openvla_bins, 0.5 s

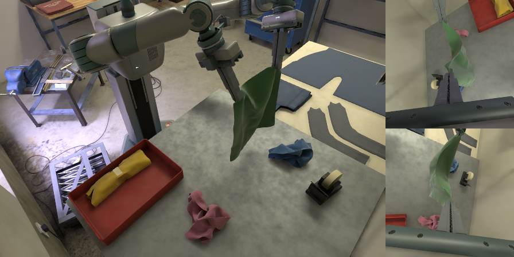R 134 -99 745, 46 71 52, 62 16 -77, 2. L 289 -216 844, -6 98 16, -62 -16 77, 2. Base. Camera 887, -5 -68 -73

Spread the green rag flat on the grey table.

128 152 118 128 128 128 10 130 151 119 128 129 127 0 128 128 128
